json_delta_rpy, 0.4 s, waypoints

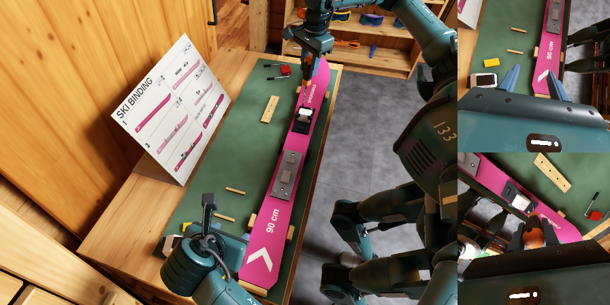R 415 -243 210, 0 0 -100, 77 -64 0, 33. L 462 316 168, -2 -62 -79, -100 4 0, 56. Base. Camera 338 536 745, 28 -57 -77, -93 -36 -7

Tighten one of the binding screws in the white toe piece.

{"right": {"position": {"x": 0.0, "y": 0.0, "z": 4.0}, "rotation": {"roll": 0.4, "pitch": 0.3, "yaw": 18.6}, "grip": 0.00}, "left": {"position": {"x": 0.5, "y": -0.2, "z": -0.1}}, "base": {"forward": -0.1, "left": -0.2, "turn_left": 0.0}}
